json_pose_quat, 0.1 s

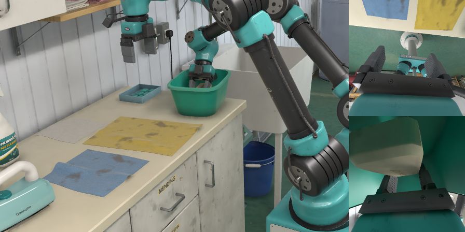R 668 -256 979, -11 57 -82, -98 -20 0, 51. L 564 219 1259, 0 0 -100, 0 -100 0, 94. Camera -382 1383 1635, 54 -76 -36, -83 -56 -7
{"right": {"position": [0.668, -0.256, 0.979], "rotation": [0.193, -0.738, 0.602, 0.234], "gripper": 0.051}, "left": {"position": [0.564, 0.219, 1.259], "rotation": [0.000, 1.000, 0.000, 0.000], "gripper": 0.094}}

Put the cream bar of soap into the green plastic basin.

{"right": {"position": [0.668, -0.256, 0.949], "rotation": [0.192, -0.739, 0.603, 0.232], "gripper": 0.041}}
